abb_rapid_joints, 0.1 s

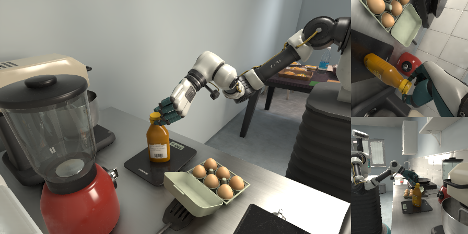R joints 17 42 110 21 -70 -57, 537 -493 1087, 45 -75 -48, 74 62 -28, 23, tips 12 19 125, 15 71 126, 7 43 73, -10 41 65, -21 40 59. Torso joints 397. Camera 948 -91 1388, -68 -56 -47, -62 78 -2
MoveAbsJ [17.1,42.4,109.7,21.1,-70.1,-57.1], vmax, fine, tool0;
g_MoveTo 22.8;
Set_thumb [11.8,19.1,125.0];
Set_index [14.5,70.6,126.1];
Set_middle [6.5,43.2,73.0];
Set_ring [-9.6,40.8,65.1];
Set_little [-21.1,39.7,58.8];
Set_torso [397.3];

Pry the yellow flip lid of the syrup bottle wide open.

MoveAbsJ [16.9,42.5,109.6,21.2,-69.8,-56.8], vmax, fine, tool0;
g_MoveTo 7.5;
Set_thumb [15.4,28.0,123.8];
Set_index [15.8,63.5,124.8];
Set_middle [6.4,43.2,72.3];
Set_ring [-9.6,40.8,65.3];
Set_little [-20.9,39.7,58.8];
